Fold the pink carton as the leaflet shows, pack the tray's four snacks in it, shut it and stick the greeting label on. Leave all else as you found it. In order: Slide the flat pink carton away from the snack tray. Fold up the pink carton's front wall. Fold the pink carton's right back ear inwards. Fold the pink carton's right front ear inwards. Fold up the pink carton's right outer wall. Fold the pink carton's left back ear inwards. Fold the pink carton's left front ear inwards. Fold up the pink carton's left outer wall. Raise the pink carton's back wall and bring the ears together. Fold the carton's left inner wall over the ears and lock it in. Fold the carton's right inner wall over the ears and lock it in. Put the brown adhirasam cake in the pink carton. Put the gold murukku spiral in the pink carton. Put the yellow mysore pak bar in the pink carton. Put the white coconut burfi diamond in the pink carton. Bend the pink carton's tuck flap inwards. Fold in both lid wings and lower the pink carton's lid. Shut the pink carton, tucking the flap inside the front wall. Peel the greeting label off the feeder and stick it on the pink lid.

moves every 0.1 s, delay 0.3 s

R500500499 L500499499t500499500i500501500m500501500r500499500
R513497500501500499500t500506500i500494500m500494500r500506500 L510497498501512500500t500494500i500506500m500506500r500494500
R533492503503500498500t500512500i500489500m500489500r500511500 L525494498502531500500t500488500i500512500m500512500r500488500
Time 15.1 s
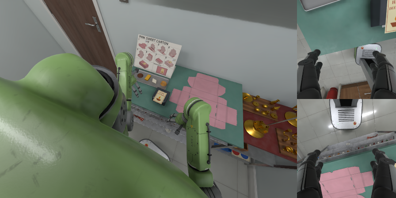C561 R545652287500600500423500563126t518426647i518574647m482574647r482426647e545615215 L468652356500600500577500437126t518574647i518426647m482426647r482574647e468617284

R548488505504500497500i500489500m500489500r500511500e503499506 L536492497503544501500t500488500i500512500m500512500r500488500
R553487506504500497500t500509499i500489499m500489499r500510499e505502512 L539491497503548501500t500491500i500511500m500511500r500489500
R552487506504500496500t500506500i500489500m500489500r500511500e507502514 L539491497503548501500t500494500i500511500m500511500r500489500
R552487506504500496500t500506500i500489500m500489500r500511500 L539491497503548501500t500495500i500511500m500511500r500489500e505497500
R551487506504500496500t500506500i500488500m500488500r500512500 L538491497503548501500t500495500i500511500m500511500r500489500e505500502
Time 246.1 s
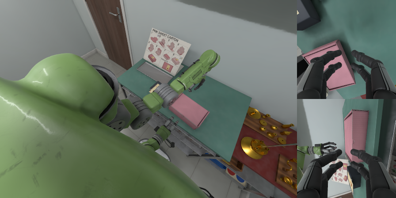C561 R539660296568524569483597482020t519482646i518518646m482518647r482482647e554638202 L579652359500600500596500529023t519520647i518480647m482480647r482520646e519606312

L499499500500500500500
hold
hold
R500500500
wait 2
R499500499
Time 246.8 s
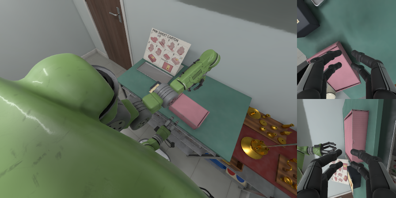C561 R539660296568524569483597482020t519482646i518518646m482518647r482482647e554638202 L579652359500600500596500527023t519520647i518480647m482480647r482520646e519605312

hold
B499503500
B498513500
L499499499 B495528501
B493538501
R493499503500500499500 B492540502
B494531501
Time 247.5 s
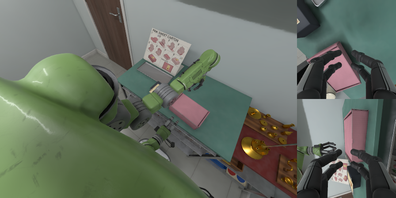C560 R538660297568525569482597483020t519482646i518518646m482518647r482482647e551638204 L577652359499600500596501527023t519520647i518480647m482480647r482520646e516606314

B497515501
hold
hold
hold
hold
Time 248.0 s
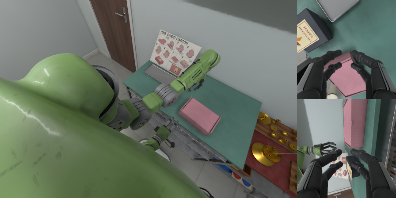C561 R541659295568524569484597482020t519482646i518518646m482518647r482482647e559638199 L581652358501600499596499527023t519520647i518480647m482480647r482520646e524605310

hold
hold
hold
hold
R502500498
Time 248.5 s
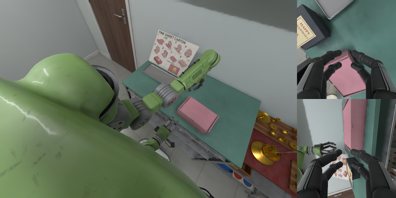C561 R539660296568524569483597483020t519482646i518518646m482518647r482482647e554638202 L579652359500600500596500527023t519520647i518480647m482480647r482520646e519605312

hold
R494501508
R484505525
R477509538501499499500
R476510543
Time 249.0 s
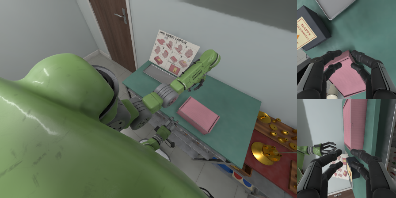C561 R539660297568524569483597483020t519482646i518518646m482518647r482482647e552638203 L578652359500600500596500527023t519520647i518480647m482480647r482520646e518605313

R476510543
R476510542500499500500
R476510541
R476510541501498500500
R476510542
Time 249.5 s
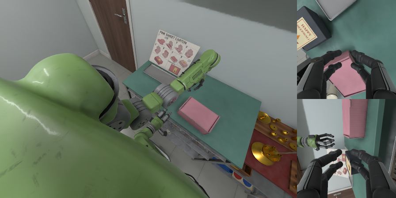C561 R527665319568522570485598484020t519482646i518518646m482518647r482482647e536640219 L579652359500600500596500527023t519520647i518480647m482480647r482520646e519605312

R476510542500498500500
R481507533
R491503515
R498501502
hold
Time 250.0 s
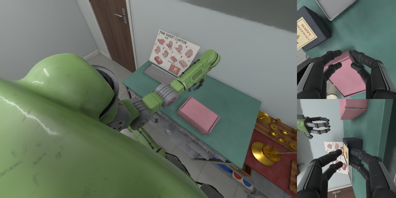C561 R516670338568520571486598485020t519482646i518518646m482518647r482482647e521635239 L579652359500600500596500527023t519520647i518480647m482480647r482520646e519605312

hold
hold
R506501505
R512503510
R516504512
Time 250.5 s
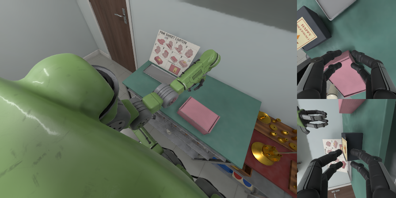C561 R515670340567521571485598485020t519482646i518518646m482518647r482482647e520635239 L579652359500600500596500527023t519520647i518480647m482480647r482520646e519605312

R516504512
R513504510
R510502508
R506501505
hold
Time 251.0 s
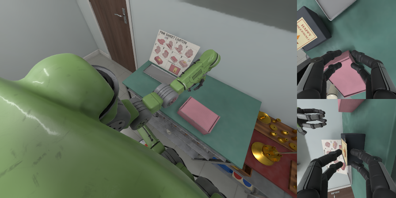C561 R522672346567521571485598484020t519482646i518518646m482518647r482482647e522634242 L579652359500600500596500527023t519520647i518480647m482480647r482520646e519605312

hold
Rt500502500i500498500m500497500r500503500
Rt500504500i500495500m500495500r500505500
Rm500495500r500505500
Rt500504500i500495500m500495500r500505500
Rt500504500i500495500m500495500r500505500
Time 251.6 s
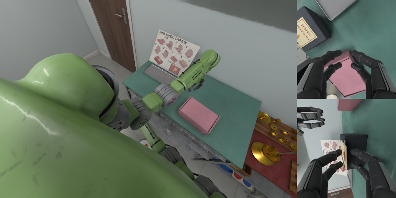C561 R524673348567521571485598484017t519483646i518517646m482516647r482484647e522634243 L579652359500600500596500527023t519520647i518480647m482480647r482520646e519605312

Rt500504500i500495500m500495500r500505500
Rt500504500i500495500m500495500r500505500
Rt500504501i500495500m500494500r500505500
Rt500504501i500495500m500495500r500505500
Rt500504500i500496500r500500499
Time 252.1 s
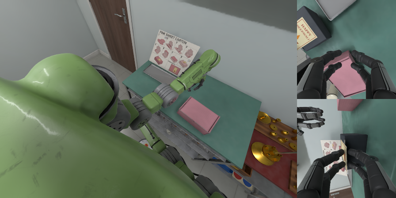C561 R524673348567521571485598484005t519489646i518510647m482510647r482491647e522634243 L579652359500600500596500527023t519520647i518480647m482480647r482520646e519605312

Rt500502499i500497499m500496498r500505498
Rt500505497i500492496m500491495r500510495
R500499499t500508495i500488493m500486493r500515493
Rt500509495i500487493r500515493
Rt500508496i500488494
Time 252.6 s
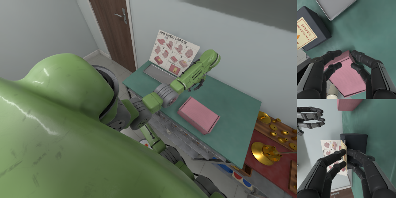C561 R523673348567521571485598484000t519492647i518506647m482506647r482492647e522634243 L579652359500600500596500527023t519520647i518480647m482480647r482520646e519605312

hold
hold
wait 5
R496496495
R493494491
R490492488
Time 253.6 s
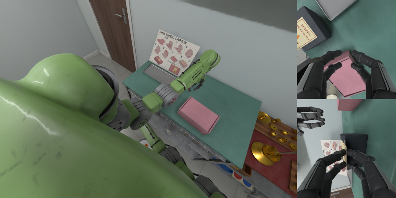C561 R523673348567521571485598485000t519493646i518505646m482505646r482493646e522634243 L579652358500600500596500527023t519520647i518480647m482480647r482520646e519605312

R490490488
R487487486
R484485482
R482483480
R482483480
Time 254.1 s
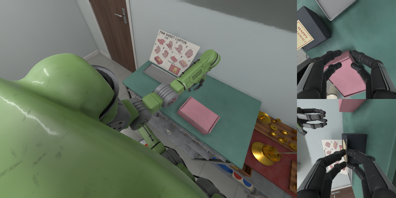C561 R520669344567521572485598484000t519493646i518505646m482505646r482494646e522635239 L579652359500600500596500527023t519520647i518480647m482480647r482520646e519605312

R481482479
R486483479
R510485480
R537486481500501501500
R553487481499501501500
